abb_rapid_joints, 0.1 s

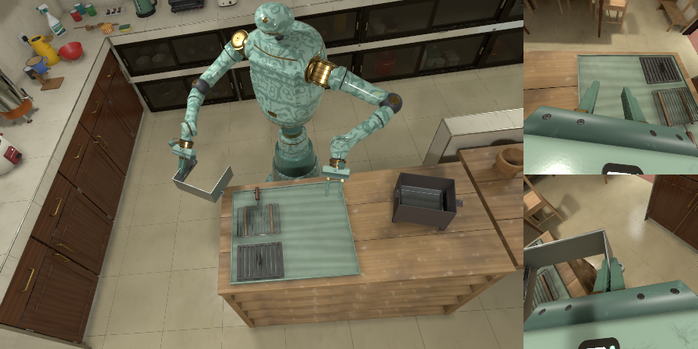R joints 61 26 -64 72 49 -57 -129, 680 -154 244, 72 17 -67, 23 -97 -1, 3. L joints -48 64 29 125 35 -59 -99, 374 520 247, 69 32 -65, 42 -91 1, 40. Torso joints 477. Base. Camera 1023 889 1443, -37 -47 -80, -64 76 -14
T_ROB_R: MoveAbsJ [60.7,25.7,-64.4,71.7,49.4,-56.7,-128.5], vmax, fine, tool0;
T_ROB_R: g_MoveTo 2.9;
T_ROB_L: MoveAbsJ [-47.9,64.2,29.3,125.3,34.8,-59.4,-99.3], vmax, fine, tool0;
T_ROB_L: g_MoveTo 40.2;
Set_torso [477.2];
Set_base [0.0,0.0,0.0];

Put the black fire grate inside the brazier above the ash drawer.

T_ROB_R: MoveAbsJ [60.6,25.9,-64.2,71.9,49.9,-56.3,-128.6], vmax, fine, tool0;
T_ROB_R: g_MoveTo 0.2;
T_ROB_L: MoveAbsJ [-47.9,64.1,29.3,125.3,34.8,-59.5,-99.2], vmax, fine, tool0;
Set_base [25.3,-17.8,-2.3];
